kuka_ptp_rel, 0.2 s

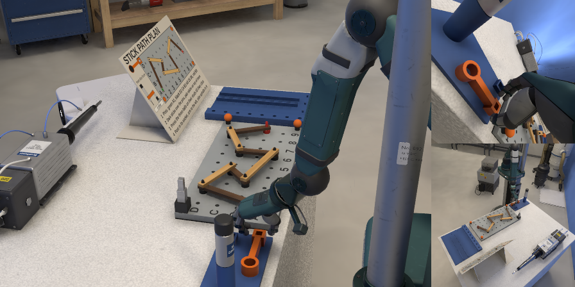R joints -63 40 129 -31 -35, 286 429 953, 39 0 -92, 0 100 0, 40, tips 15 19 124, 23 75 125, 7 74 125. Torso joints 768. Base. Camera -763 225 1774, 84 24 -49, 25 -97 -4

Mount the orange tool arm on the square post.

PTP_REL {A1 0.00, A2 2.24, A3 -0.61, A4 -1.66, A5 0.00}
GRIP(40.3)
